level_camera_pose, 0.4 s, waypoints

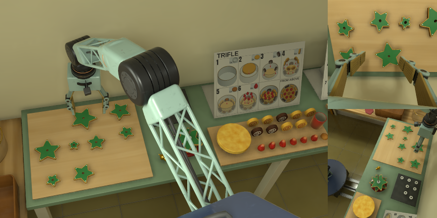R -208 1339 988, 0 100 0, -99 0 -11, 111. Base. Camera 1424, 6 80 60, 100 -8 0
R448835497500600500401500489111 B500500500

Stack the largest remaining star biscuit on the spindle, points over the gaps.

R444845498500600500401500489111
